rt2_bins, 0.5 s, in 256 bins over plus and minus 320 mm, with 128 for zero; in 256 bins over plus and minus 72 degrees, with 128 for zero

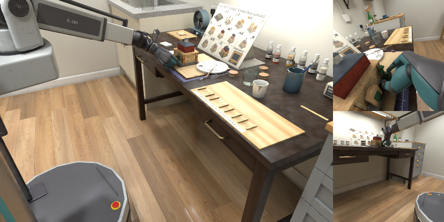R 753 4 795, 76 -19 -62, -27 -96 -3, 11, tips 15 27 122, 15 69 123, 7 36 86, -9 31 79, -18 32 70. Base. Camera -62 -901 1267, 53 66 -54, 77 -64 -2

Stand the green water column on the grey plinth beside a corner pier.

0 114 132 147 129 135 128 226 128 128 128 128 128 128 128 128 128 128 128 128 128 128 128 128 128 128
